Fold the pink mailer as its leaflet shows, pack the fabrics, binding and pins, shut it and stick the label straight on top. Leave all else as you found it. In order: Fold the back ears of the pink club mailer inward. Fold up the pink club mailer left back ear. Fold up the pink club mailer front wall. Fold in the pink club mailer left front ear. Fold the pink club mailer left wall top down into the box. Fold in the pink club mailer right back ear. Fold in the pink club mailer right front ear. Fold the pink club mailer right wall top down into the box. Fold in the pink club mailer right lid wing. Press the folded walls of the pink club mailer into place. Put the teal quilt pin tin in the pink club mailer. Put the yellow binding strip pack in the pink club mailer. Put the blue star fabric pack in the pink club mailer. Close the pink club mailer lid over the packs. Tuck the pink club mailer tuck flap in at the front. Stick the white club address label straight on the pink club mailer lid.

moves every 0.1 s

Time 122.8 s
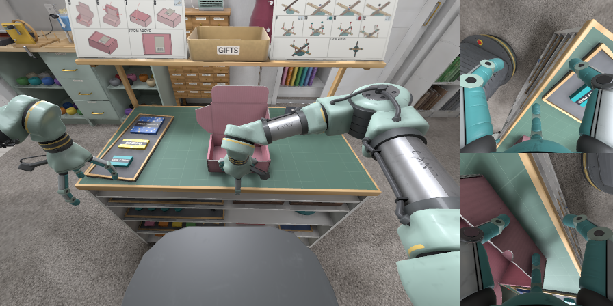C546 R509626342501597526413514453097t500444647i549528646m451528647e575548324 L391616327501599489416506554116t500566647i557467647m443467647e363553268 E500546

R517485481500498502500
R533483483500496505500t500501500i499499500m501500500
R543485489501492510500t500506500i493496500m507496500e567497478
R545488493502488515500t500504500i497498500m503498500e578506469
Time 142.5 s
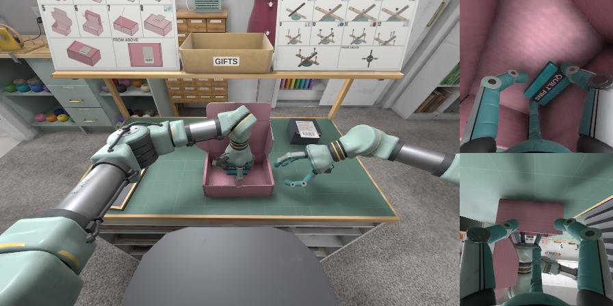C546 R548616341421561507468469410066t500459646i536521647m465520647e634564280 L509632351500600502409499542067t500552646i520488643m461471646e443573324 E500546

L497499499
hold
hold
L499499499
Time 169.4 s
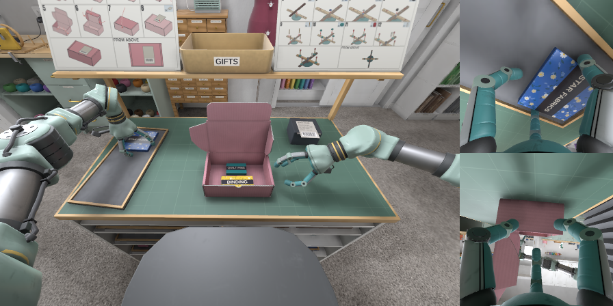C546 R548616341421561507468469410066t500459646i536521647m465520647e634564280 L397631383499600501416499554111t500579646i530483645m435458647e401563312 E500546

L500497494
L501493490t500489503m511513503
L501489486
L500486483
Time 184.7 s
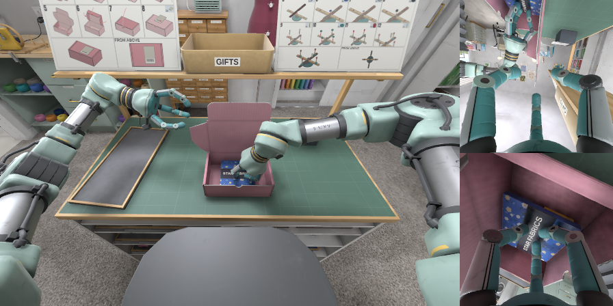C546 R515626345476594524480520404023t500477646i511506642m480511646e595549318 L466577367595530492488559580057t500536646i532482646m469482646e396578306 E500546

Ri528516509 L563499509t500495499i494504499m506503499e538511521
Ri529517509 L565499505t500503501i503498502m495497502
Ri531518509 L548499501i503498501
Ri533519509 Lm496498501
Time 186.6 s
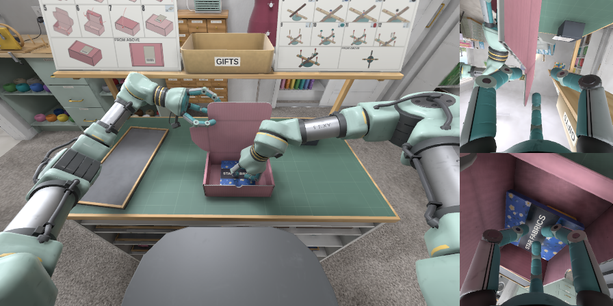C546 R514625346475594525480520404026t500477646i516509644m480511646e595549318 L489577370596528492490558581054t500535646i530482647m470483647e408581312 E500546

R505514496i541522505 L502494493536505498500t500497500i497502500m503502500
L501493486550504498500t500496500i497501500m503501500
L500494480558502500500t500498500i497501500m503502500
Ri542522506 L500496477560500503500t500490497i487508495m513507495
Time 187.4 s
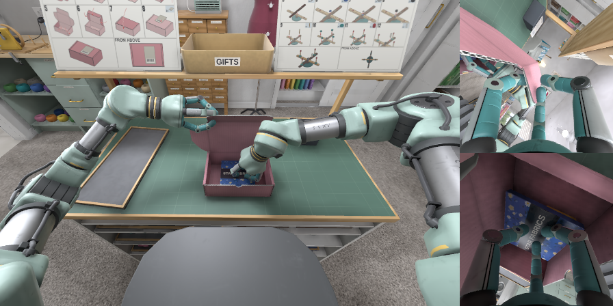C546 R514625346475594525481521404026t500477646i516509643m480511646e594549318 L490575361593529522494452587021t500518642i515488643m482499641e396591300 E500546

L505511488550496514500i514498505m488484507e488516479
L506513492547496512500i510500503m493485505
L506514497544496510500i506502501m497488503
L506514502540495509500i506502501m500489501
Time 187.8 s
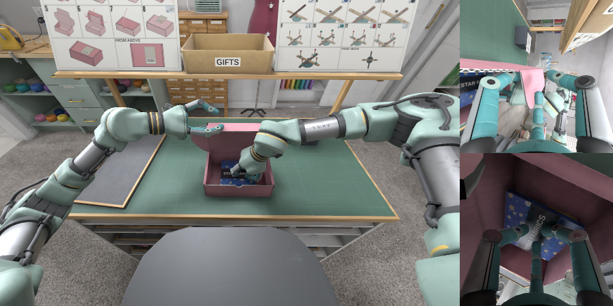C546 R514626346475594525481520404026t500477646i516509643m480511646e595549318 L490578358589525539500416554044t500528646i525484647m470488648e392597293 E500546

L505514505535494508500i506502501m501489500
L505514507530494508500m502490499
L504513507525495508500i505502500m502491499
L503511507521496508500m501492500
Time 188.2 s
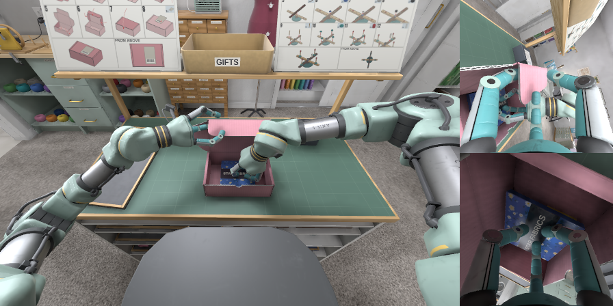C546 R514626346475594525481520404026t500477646i516510643m480511646e594549318 L492582360584513553507401514044t500529646i527485648m474484647e393603289 E500546

L502509505515497507500
L502506504m500493501
Ri542522506 L500501502494500498500t500502500i504502499m499493500
L499493501474502490500i503502499m498493501
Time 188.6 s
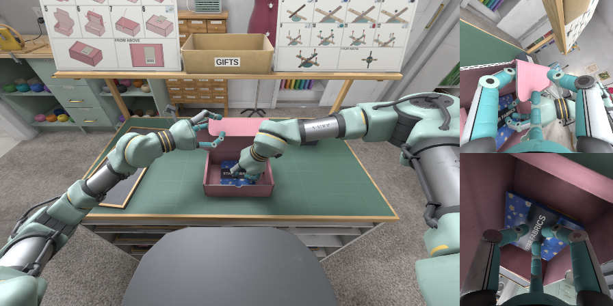C546 R514626346475594525481520404026t500477646i516510643m480511646e594549318 L492583360582510557511401502045t500529646i528485648m475484646e394605288 E500546

L497487500455504483500t500503501i504500499m496492501
L497484500442504481500t500502500m496493501e501476522
Ri542521506 L497484502437503480500t500503500i504498499m494494500
L497486507436502481500i500498500m496496500
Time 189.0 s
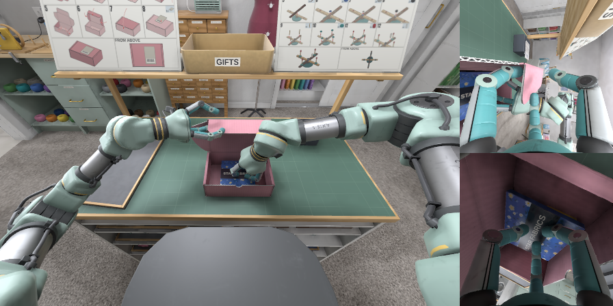C546 R514625346475594525481520404026t500477646i516509643m480511646e594549318 L491579360587522544493417555054t500532646i532485646m471477647e394599293 E500546

L490489508448501485500t500502500i498498500
L477492506467500491500m500500499
L466496502m501505499
L458498500i499500500m502507499
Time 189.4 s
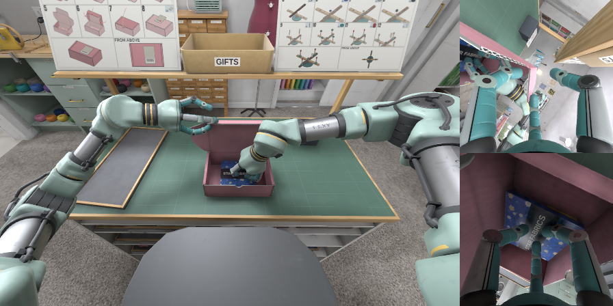C546 R514625346475594525481520404026t500477646i516509643m480511646e594549318 L484577362591528531484453587056t500534646i530483646m469477647e393594295 E500546

Ri541521507 L451499497m502506500
L441499493
L446499491
L464499493
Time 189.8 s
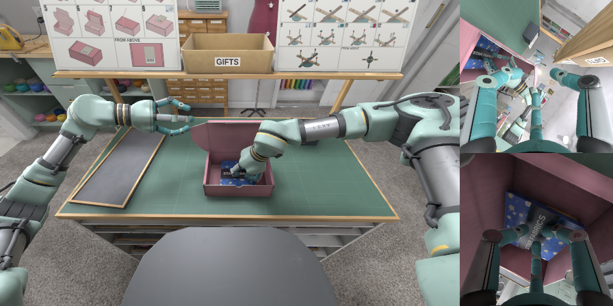C546 R514625346475594525481520404026t500477646i516509643m480511646e595549318 L467577360591528532484453587052t500534646i530483646m470483646e383592287 E500546

hold
hold
L501499500
hold
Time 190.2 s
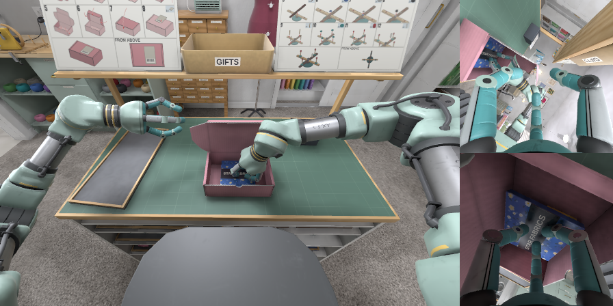C546 R514625346475594525481520404026t500477646i516509643m480511646e595549318 L463577360591528531484453587052t500534646i530483646m471483646e381591285 E500546

L501502500498500500500t500502500i502499500m498499500
R505514496 L499518501488498502500
R505515496 L498536503475496505500t500504500i503498500m496498500
L496549505466494507500
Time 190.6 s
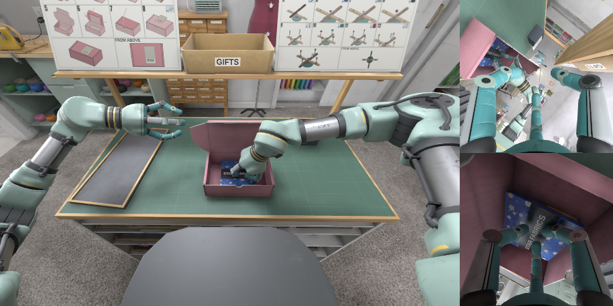C546 R514626346475594525481520404026t500477646i516509643m480511646e595549318 L462582360590533530484462591057t500536647i532482646m469482647e381591285 E500546

L497554507462493508500t500504500i503498500m496498500
R505515497 L506551507461492508500i503498500
L519545506462492508500t500503500
L538530502469494507500
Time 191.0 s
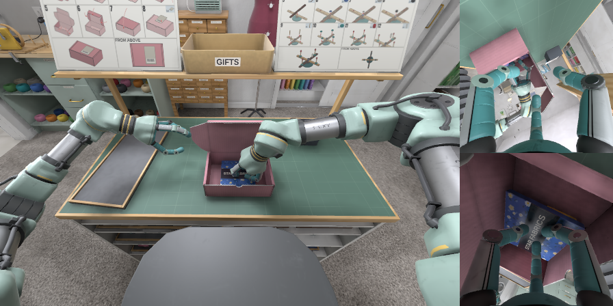C546 R514626346475594525481520404026t500477646i516509643m480511646e595549318 L463599362584550518477503597064t500540647i535480646m465480647e385589290 E500546

L550515496478495505500
L542504488487495503500e519506515
L524499481492494501500e504508499
L509497475495493500500e493510487
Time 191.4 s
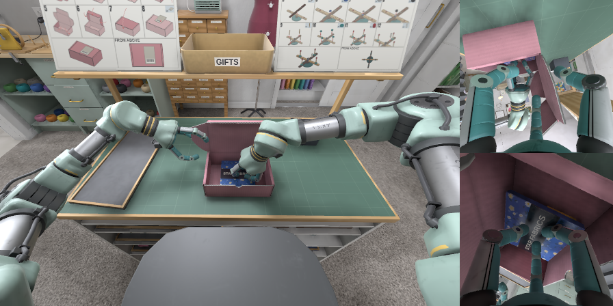C546 R514626346475594525481520404026t500477646i515510643m480511646e594549318 L475604360581557511472521594066t500541646i535480646m465480647e391590296 E500546

R504515496i541520507 L506498471497492500500
L510498471497492500500
L516499473497491499500t500498500
L522499478498490499500
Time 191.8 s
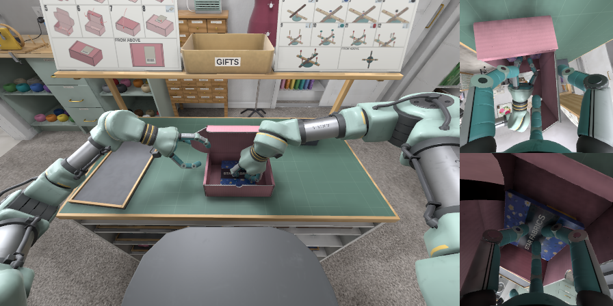C546 R514626346475594525481520404026t500477646i516509643m480511646e595549318 L478603350580558518462525589069t500546647i535480646m465480647e387593291 E500546

L527499483499489500500t500494499
L531498490500489500500t500493499
Ri540522507 L533497496501488500500t500493499
L534496504502489500500t500493499
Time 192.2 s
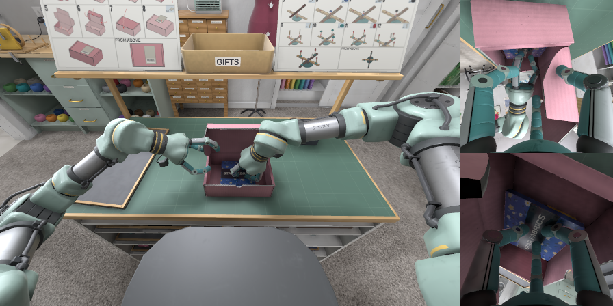C546 R514626346475594525481520404026t500477646i516508643m480511646e595549318 L485603347577558526452526584068t500544647i535480646m465480647e390596291 E500546

L533496510504490501500t500493499
Ri539522507 L530496516505492502500t500493499
L526498519505493502500t500495500
L520500521504494502500
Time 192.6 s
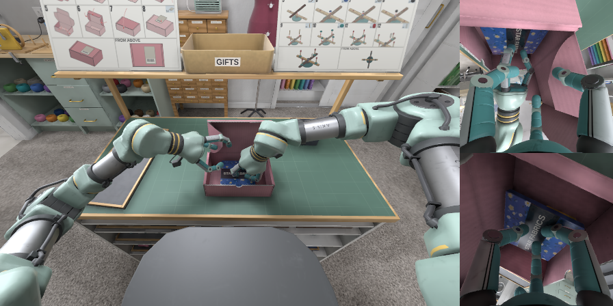C546 R514626346475594525481520404026t500477646i516509643m480511646e595549318 L494603350573558537442522578063t500538646i535480646m465480647e398598297 E500546

L515502521503495502500t500500501
L511503520502496501500t500502501
L508503518t500503501
L505503513t500504501
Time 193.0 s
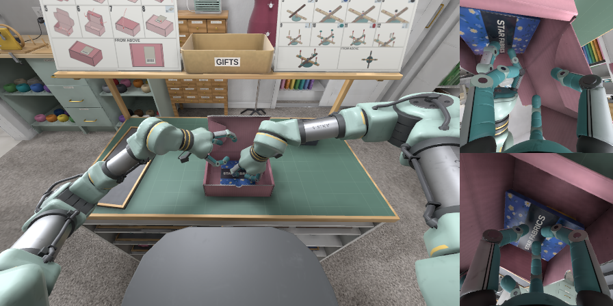C546 R514626346475594525481520404026t500477646i516509642m480511646e594549318 L499603357569557544437519575062t500536646i535480646m465480647e403599300 E500546

L501501505500501500500t500505501
L492497487498504499500t500507501
L480494471496509498500t500508501
L467494467495513498500t500508501
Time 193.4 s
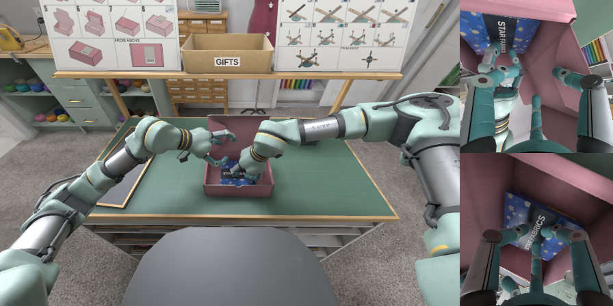C546 R514626346475594525481520404026t500477646i515509642m480511646e594549318 L498603357570557542439520576063t500538646i535480646m465480647e400599299 E500546

L459496473494515498500t500506500
L458499486495516498500
L463501497497515499500t500501500
L475500502499511499500t500497500
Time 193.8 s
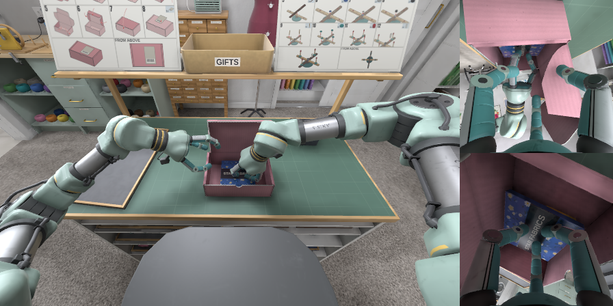C546 R514626346476594525481520404026t500477646i516509642m480511646e594549318 L484602348578558525454526585068t500545647i535480646m465480647e389595292 E500546

hold
Ri539522508 Lt500497500
hold
hold
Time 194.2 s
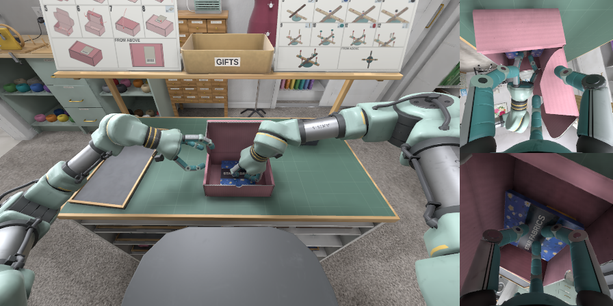C546 R514626346476594525481520404026t500477646i516509642m480511646e594549318 L480602349579557520459526587066t500542647i535480646m465480647e388594291 E500546

hold
R504503493e503498499 L479500500
R504490488t500499500i540522507m499501500 L461498500498500500500t500501500i502499500m498499500
R505475481499501501500i540522507 L459491505493498499500
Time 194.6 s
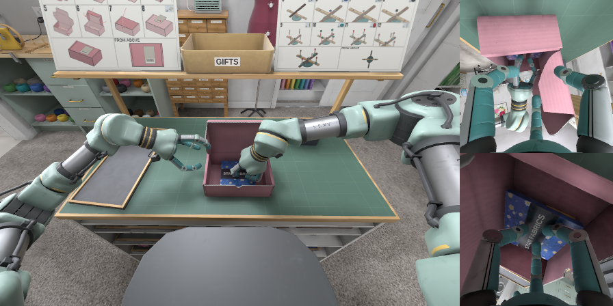C546 R514625345476594525481520404027t500477646i518510644m480511646e594547318 L477603349579557520458526587066t500542647i535480646m465480647e384593288 E500546

R505464475500502503500t500496500i537522503m497502500 L473482510486496497500t500503500i503498500m497498500
R509459474501504505500i525516500 L488475515482494497500
R516458476502505507500t500498500i510507497m499500499 L494473517479493497500t500503500i503498500m497498500
R527467480501505507500t500510496i489495498m513492494 L496472518478493497500m498499500
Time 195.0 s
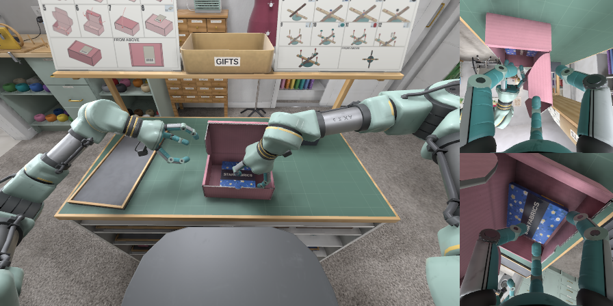C546 R516614338473593525477520405061t500474646i555531650m478513647e601541313 L468598352580558515456540580072t500544647i538478646m462478646e383587289 E500546

R538478485501505508500t500514493i474486496m518489489e548496467 L495473519478493496500t500503500i503498500m497499500
R545488491501505508500t500520489i462479492m525486483 L495473520478493496500i502499500m498499500
R550494494501506508500t500484504i493496500m483510505 L496473521479493496500t500503500i503499500m497498500
R551496495501506508500i497498501 L500473521479493497500i502499500
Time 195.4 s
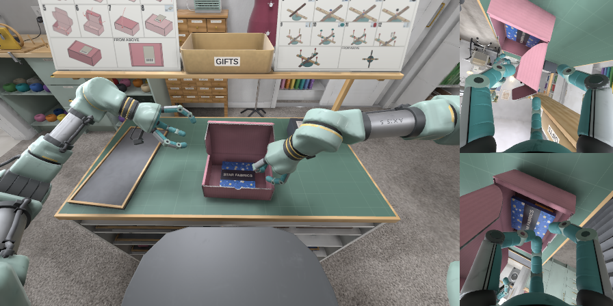C546 R528607334467590529470519407014t500490638i527516645m497502635e617541301 L466589358582557507452561563078t500547647i541477646m460477646e387581297 E500546

R551497495501505508500t500482507i501501502m478512510 L505474520479493497500t500503500i503498500m497498500
R550497495502505507500t500490502i501500500m487507503 L512477517479492497500
R548498498501505508500i501500500 L518480515479492496500t500503500i503498500m497499500
R535499512498506510500t500493500i504502500m493504501 L522485512479492496500i502499500m498499500
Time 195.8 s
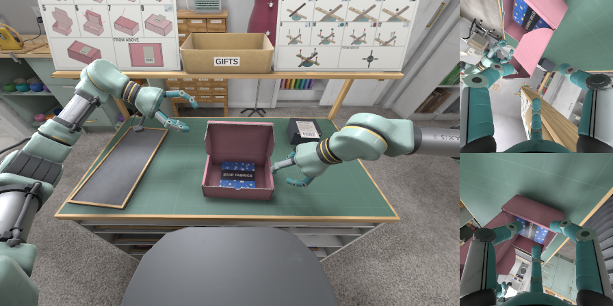C546 R546606332460586533462517409053t500465647i530517647m471517647e632546284 L468580365584555500450577540085t500550647i544475646m457475646e394575305 E500546

R522502529494507513500t500497500i502501500m497502500e508508487 L524488511478493496500t500503500i502499500m497499500
R510503542492508515500t500495500i505503500m494503500 L525491510478493496500m498499500
R506505548491508515500t500497500i503502500m497502500 L525494510479493496500t500502500i502499500m498499500
R504505549491508516500t500494500i506504500m494503500 L527495508483494497500
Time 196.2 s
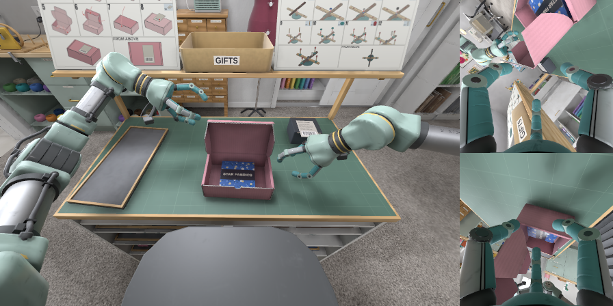C546 R551606342451582530454505411062t500461647i534519647m466519647e634548281 L475576369586550494451585518089t500553647i545474646m454474646e402572312 E500546

R504505548490508516500t500497500i503502500m497502500 L530496505487495498500
R502506547490508516500t500494500i506503500m494503500 L534498502
R500507547490508516500t500497500i503502500m497502500 L536500500
R497509546491508516500t500494500i505503500m495503500 L538502499
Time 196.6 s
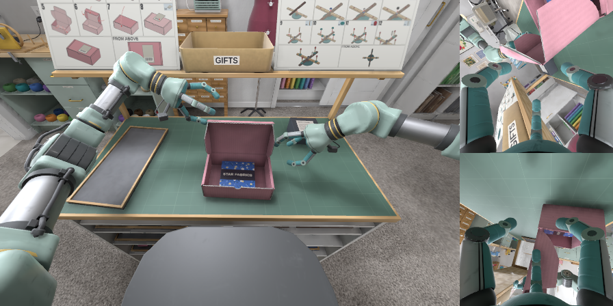C546 R552608360438574525446483417075t500454647i539523647m461523647e630554288 L487575371588548491453588503091t500553647i546473646m454474646e409573315 E500546

R494510546491508516500t500497500i503502500m497502500 L538503499
R492510545491508516500t500494500i506503500m494503500 L539503499
R490511543491508516500t500497500i503502500m497502500 L536503498
R487512541491509516500t500494500i505503500m495503500 L526502498
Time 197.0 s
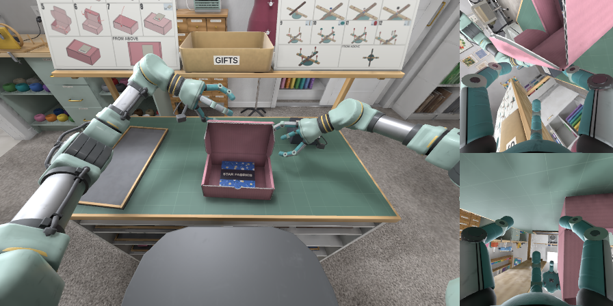C546 R550612375427565523444464425086t500449647i544525647m456525647e621562297 L500577371588548491453588503091t500553647i546473646m454474646e417574318 E500546

R484512537490509516500
R477511528490508515500t500494500i506503500m494503500
R470509517491507515500i504502500m496502500
R464506508494503511500t500494500i505503500m495503500
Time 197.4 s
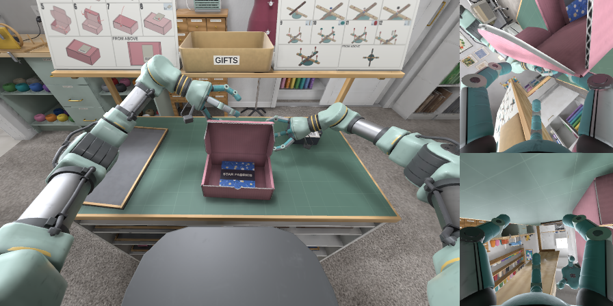C546 R543616385419553523446446435098t500443647i549528647m451528647e611570305 L504577370588547491453588503091t500553647i546473646m454474646e419575318 E500546

R461502503496498507500t500496500
R459499501498494503500t500494500i505503500m495503500
R457499500499491502500t500497500i503502500m497502500
R457500499499491501500t500495500i505503500m495503500
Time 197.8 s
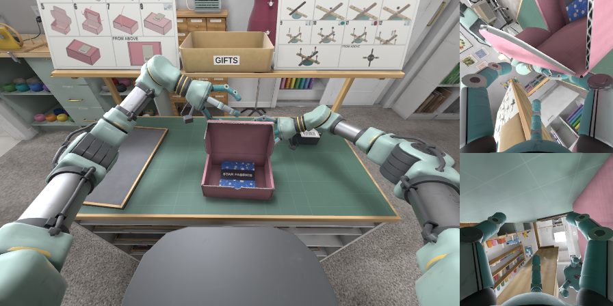C546 R532617387415549519452441436108t500438647i553531647m447531647e602574310 L504577370588547492453588503091t500553647i546473646m454474646e419575318 E500546

R457500499499491502500t500498500i503502500m497502500
R457499499499491501500t500494499i505503499m495503499
R458499499500491502500t500497499i503502499m497502499
R463498499500493501500t500494500i505503500m495503500
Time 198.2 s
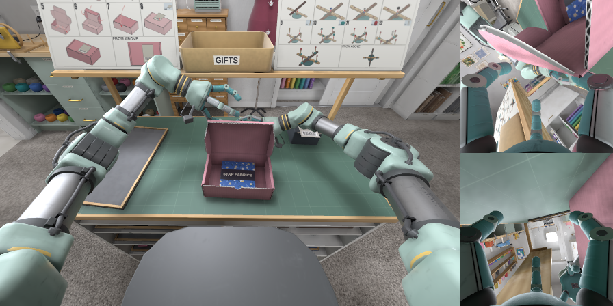C546 R516617387412547508461439431119t500432646i558534647m442534647e590575316 L504577370588547491453588503091t500553647i546473646m454474646e419575318 E500546

R470499498500495501500t500498500i502501500m498501500
R475498497500496500500t500494500i505503500m495503500
R479498497t500496500
R485498498
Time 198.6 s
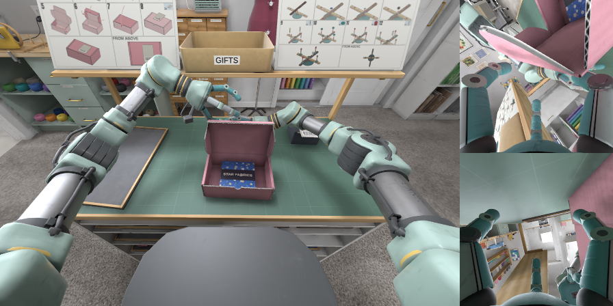C546 R508617386412547503465438429129t500427647i563536647m438536647e582575319 L504577370588547491453588503091t500553647i546473646m454474646e419575318 E500546

R491498498500499500500
hold
hold
hold
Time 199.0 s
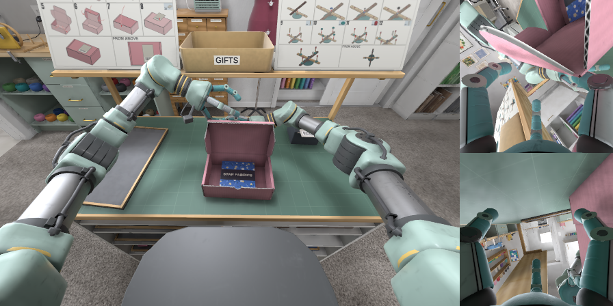C546 R505617386412547502466438429133t500425647i564537647m436537647e580575319 L504577370588547491453588503091t500553647i546473646m454474646e419575318 E500546

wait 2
R500498497 L500498498
R499498496
hold
L499498498
hold
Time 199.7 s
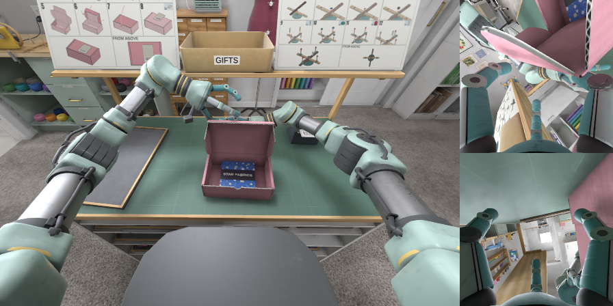C546 R504617386412547502466438429133t500425647i564537647m436537647e580575319 L504577370588547491453588503091t500553647i546473646m454474646e419575318 E500546

hold
hold
L501500495500503500500i499500500m501500500
L502500492501505499500t500495500i493504500m507504500
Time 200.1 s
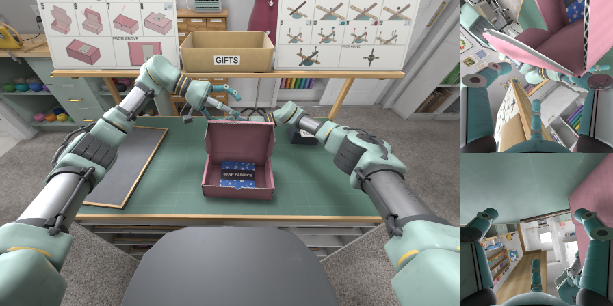C546 R504617386412547502466438429133t500425647i564537647m436537647e580575319 L503577370588547490453588503090t500553647i546473646m454474646e419575318 E500546

L503501489502507499500t500497500i497502500m503502500
L503501488502507499500t500493499i491505499m509505499
L503501487502507500500t500482497i479512496m521512496
L503501487503508500500t500498500i497501500m503501500
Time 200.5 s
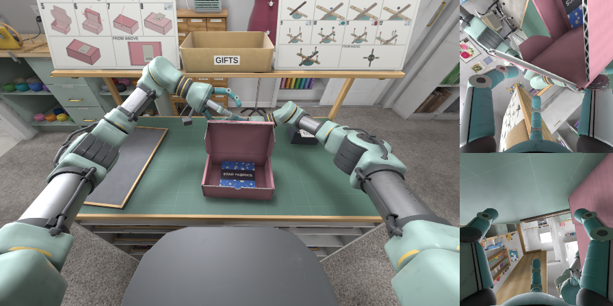C546 R504617386412547502466438429133t500425647i564537647m436537647e580575319 L504578366587547484454588509059t500540645i531482645m469482645e419575318 E500546

L501501487507508500500t500501501i504498501m496498501
L499501487512509499500t500505501i508496502m492495502
L497501487516509498500
L497502487518510497500i500501500m501500500
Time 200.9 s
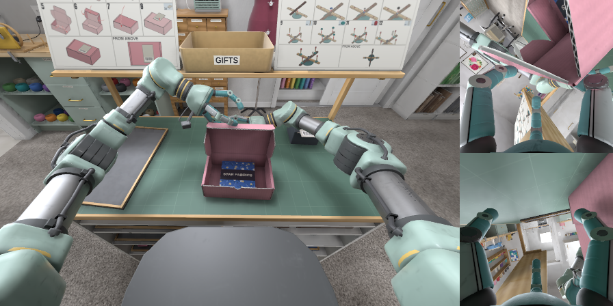C546 R504617386412547502466438429133t500425647i564537647m436537647e580575319 L504579362586548482457587525072t500544646i537477647m462478647e418575318 E500546

L496503486519510497500t500496499i494504499m506504499
L496504485520511497500t500490498i487509497m514508497
R501498497500501500500 L496504485521512497500t500481496i477515493m523514493
R502498496500502500500 L496505485522512498500t500479495i477516491m524514491
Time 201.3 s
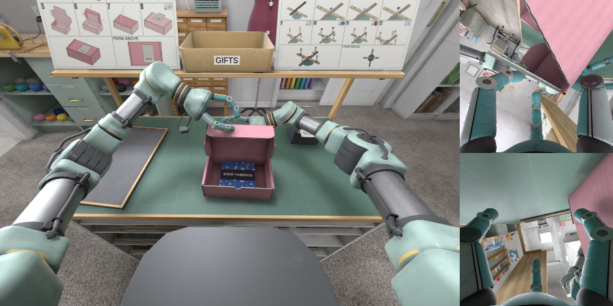C546 R505617386412547503465438429133t500425647i564537647m436537647e581575319 L503580358585549482465579549038t500531644i521484643m479488643e415578316 E500546

R503498495500503500500 L496507484521511499500t500505502i511498503m491495503
R504499495500504500500 L497508482520510499500t500512504i520493506m484491506
R503499495 L497510480519510500500t500516504i527490507m482489506
R503499495500504500500 L497511480518509500500t500504501i519496503m493496501
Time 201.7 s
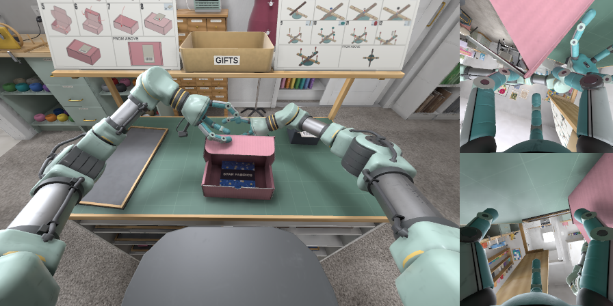C546 R506617385412547506463438431133t500425647i564537647m436537647e585576318 L502583352584552484473566570062t500540647i533476647m468482647e411580313 E500546

R503498495 L497511481515507501500t500502500i516498501m496498500
R503498495500503500500 L498512483513504501500t500501500i513501500m497498500
L499513483510502502500t500502500i510504500
R501499497 L499513484510501501500t500503500i508505499m496498500
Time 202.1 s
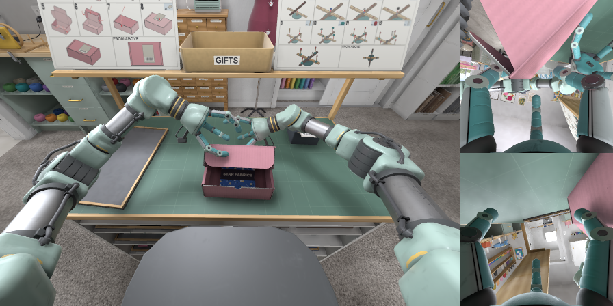C546 R507617384412547509461438432133t500425647i564537647m436537647e589576316 L501587347583555487476555580073t500541647i544472647m465480647e407583310 E500546

R500499498500501500500 L499514486509501501500i505507499
L500515487508500500500t500504500i504507499m496498500e495516489
L500515488508499500500i502507500
L500515488508499500500t500503500m497498500
